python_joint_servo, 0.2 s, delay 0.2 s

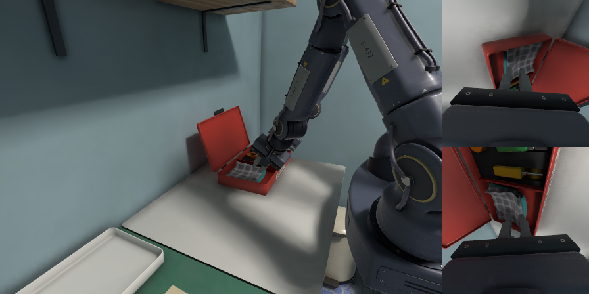R joints 4 32 -6 129 -44 -15 -64, 452 -166 87, 51 34 -79, -84 0 -54, 16. L joints -52 54 -23 116 -3 -14 -56, 455 -75 88, 51 -34 -79, 84 1 54, 16. Torso joints 536. Base. Camera 190 631 451, 47 -81 -36, -87 -49 -4
right.servo_j([0.073, 0.560, -0.104, 2.248, -0.774, -0.259, -1.110])
right.gripper.move(0.016)
left.servo_j([-0.901, 0.938, -0.399, 2.031, -0.057, -0.242, -0.977])
left.gripper.move(0.016)
torso.move(0.536)
base.move(0.000, 0.000, 0.000)

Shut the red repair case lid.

right.servo_j([0.580, 0.477, 0.541, 2.168, -0.877, 0.194, -1.038])
left.servo_j([-0.779, 0.775, -0.301, 2.009, -0.133, 0.000, -0.990])
